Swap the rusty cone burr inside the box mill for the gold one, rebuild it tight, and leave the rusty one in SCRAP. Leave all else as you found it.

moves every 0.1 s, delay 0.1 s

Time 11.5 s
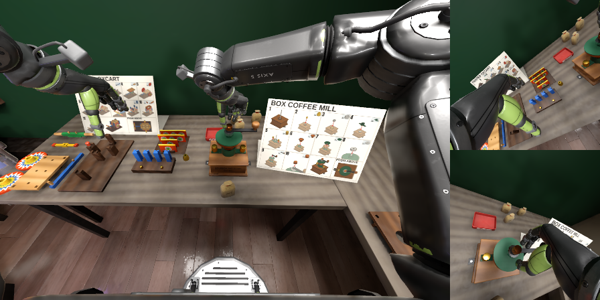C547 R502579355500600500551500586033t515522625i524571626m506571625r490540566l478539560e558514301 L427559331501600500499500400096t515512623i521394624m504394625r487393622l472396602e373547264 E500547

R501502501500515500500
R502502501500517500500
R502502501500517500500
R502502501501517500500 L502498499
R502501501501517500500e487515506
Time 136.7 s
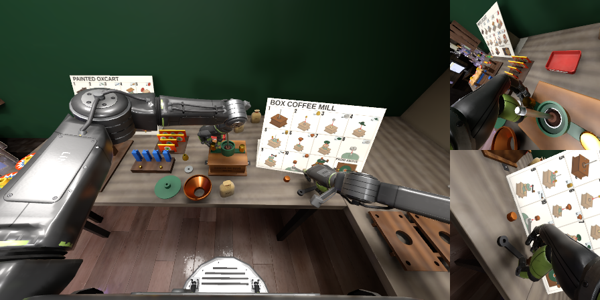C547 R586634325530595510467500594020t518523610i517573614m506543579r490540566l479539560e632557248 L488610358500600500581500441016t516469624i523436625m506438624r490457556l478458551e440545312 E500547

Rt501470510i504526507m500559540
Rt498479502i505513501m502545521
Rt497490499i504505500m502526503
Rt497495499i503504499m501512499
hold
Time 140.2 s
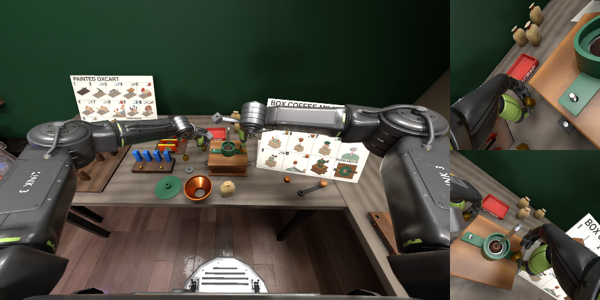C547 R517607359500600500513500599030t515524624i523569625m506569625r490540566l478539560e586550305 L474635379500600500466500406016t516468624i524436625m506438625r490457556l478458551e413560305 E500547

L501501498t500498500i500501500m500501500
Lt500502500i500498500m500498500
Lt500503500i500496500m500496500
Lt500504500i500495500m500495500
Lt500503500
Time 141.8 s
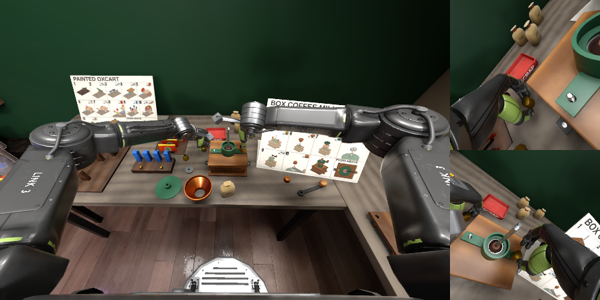C547 R518607359500600500514500599030t515524624i523569625m506569625r490540566l478539560e586550305 L474635379500600500466500406029t515475624i524431625m507431625r490460566l479461560e413560305 E500547

R500501499500513500500
R500501499500515500500
R499501498500516500500
R500501499500516500500
R500501499500516500500
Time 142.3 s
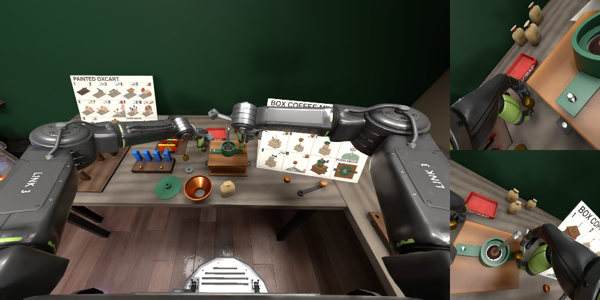C547 R517608358499600500539500592030t515524624i523569625m506569625r490540566l478539560e581550307 L474635379500600500466500406029t515475624i524431625m507431625r490460566l479461560e413560305 E500547

R500501499500516499500
R500501499500516499500
R500501499500516500500
R500501499500516500500
R501501498500516500500 L501499499
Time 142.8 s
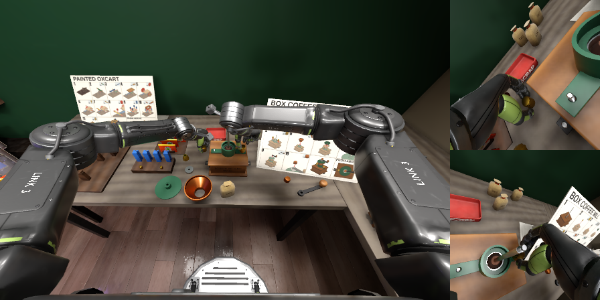C547 R517610358500600500565500576030t515524624i523569625m506569625r490540566l478539560e573552309 L474635379500600500466500406029t515475624i524431625m507431625r490460566l479461560e414560305 E500547

R500501498500516500500
R500501499500516500500
R500504499500510500500
R500508499500504500500t500504500i500496500m500497500
R501507499t500507500i500493500m500494500
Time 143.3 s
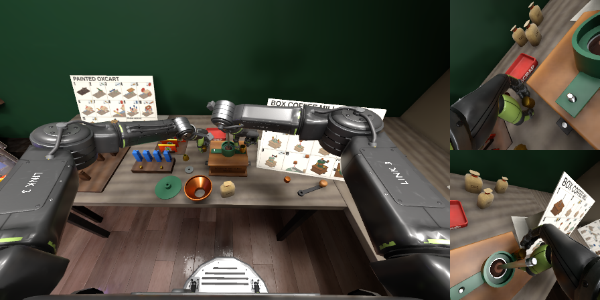C547 R517612358499600500582501558030t515524624i523569625m506569625r490540566l478539560e566554311 L474635379500600500466500406029t515475624i524431625m507431625r490460566l479461560e414560305 E500547

R501503499t501507499i500497499m500497499r500500499l501500499
Rt500505500i500495500m500495500r501500500l501500500
Rt500499500i500496500m500495500
Rm500499500
Rt500502500i500499500m500499500r499500500
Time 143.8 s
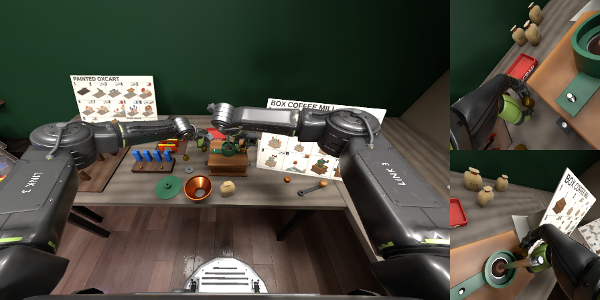C547 R517613358500600500582500557019t515528625i524562626m506563626r491540566l479539560e566555311 L474635379500600500466500406029t515475624i524431625m507431625r490460566l479461560e414560305 E500547

R501500499t501511498i500498499m500497499r499500499l500500499
Rt501516496i499496498m500494498r499500497l500500497
Rt501514496
R501499499501497500500r500500497l501500497
R501499499501492500500r500500497l501501497
R501499499500477500500
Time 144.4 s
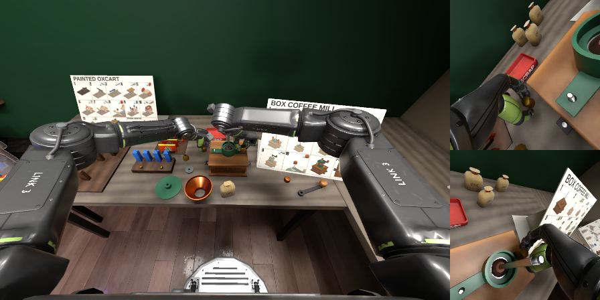C547 R517613358500600500581500559017t515531624i523561625m507563625r490540563l479539557e566555311 L474635379500600500466500406029t515475624i524431625m507431625r490460566l479461560e414560305 E500547

R501499499500460500500t500514496i499494499m499493498r500500497l500500498
R501499499500449500500t500515495i499493498m499493497r500501497l500500498
R501499499500444500500t500517495m499492497l500500498
R501499499500442500500r500501498l500501498
R501499499500443500500r500501498l500501498
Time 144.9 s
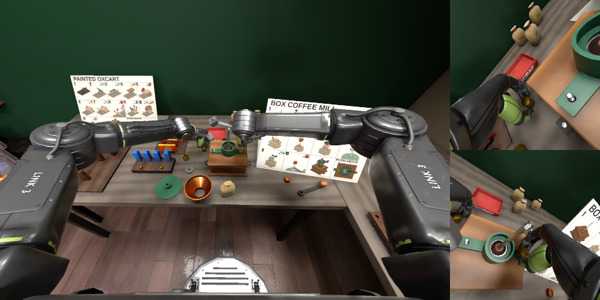C547 R517613358500600500520500598016t516530624i523561625m506562625r490541559l479540553e584552306 L474635379500600500466500406029t515475624i524431625m507431625r490460566l479461560e414560305 E500547

R501499499500448501500t500517494e529497484
R501500500500455501500
R501499500501471501500r500501499l500501499e509495494
R501499501501488501500
hold
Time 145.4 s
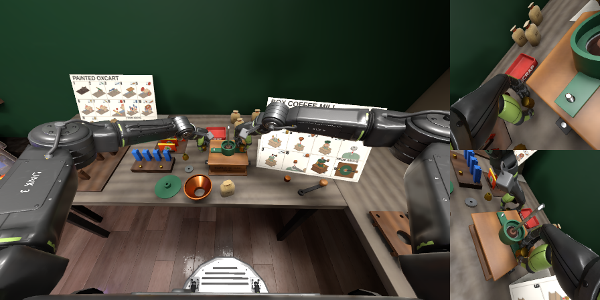C547 R517612358500600500439500579016t516531624i523561625m506562625r490542556l478541551e596549300 L474634379500600500466500406029t515475624i524431625m507431625r490460566l479461560e413559306 E500547

Rt498517495r499501500
Rt498515495m500494497
R501499501500503500500t499507498i500497499m500497499r500501500
R502499501500508500500t500499500i500501500m500501500r501499500
R502499500500520500500t500498500i500503500m500503500e496503503
